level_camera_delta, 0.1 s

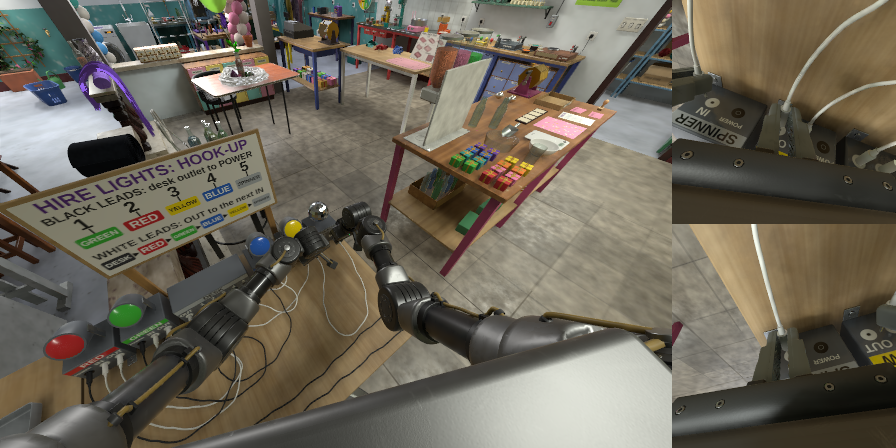R 11 713 542, -27 94 22, -80 -9 -59, 10. L -79 706 469, -2 91 41, -78 23 -57, 10. Base. Camera 769, 0 75 66, 100 0 0

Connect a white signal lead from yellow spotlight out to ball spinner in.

R497506503500500500490 L496513505500500499490 B500500500
